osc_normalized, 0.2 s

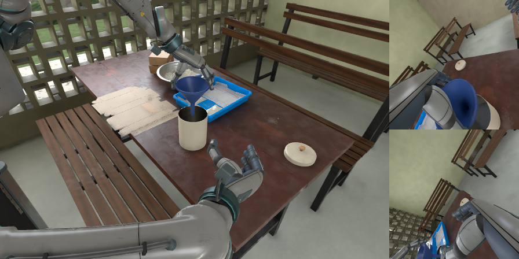R 677 48 286, -35 93 -1, 87 33 -36, 70, tips 15 5 122, 21 90 123, 4 90 123, -13 90 119, -28 91 104. L 527 360 246, 1 1 -100, -99 -15 -2, 93, tips 16 16 119, 21 -107 118, 4 -105 123, -13 -104 120, -28 -98 100. Camera 670 -323 624, -15 77 -62, 98 20 1

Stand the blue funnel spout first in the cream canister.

[0.000, 0.000, 0.000, 0.000, 0.000, 0.000, -0.50, 0.000, 0.000, 0.000, 0.000, 0.000, 0.000, 0.000, 0.000, 0.000, 0.000, 0.000, 0.000, 0.000, 0.000, 0.000, 0.010, -0.010, -0.196, -0.010, 0.005, 0.000, -0.97, 0.000, 0.000, 0.000, -0.004, 0.007, 0.005, 0.000, 0.000, 0.000, 0.000, 0.000, 0.000, 0.000, 0.000, 0.000]
